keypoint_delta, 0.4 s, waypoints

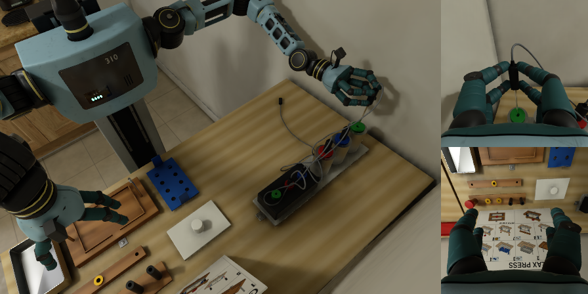R -282 460 165, 0 100 0, 82 0 57, 112, tips 19 -66 131, 19 66 131, -19 66 131, -19 -66 131. L 351 542 542, 66 0 -75, -75 7 -66, 8, tips 18 10 130, 19 -15 130, -19 -12 130, -19 13 130. Base. Camera 776, -7 81 59, 100 9 0

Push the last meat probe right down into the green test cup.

R500500500500500500500500500 L500537500506501505494501494t500474485i500543465m500543464r500459468
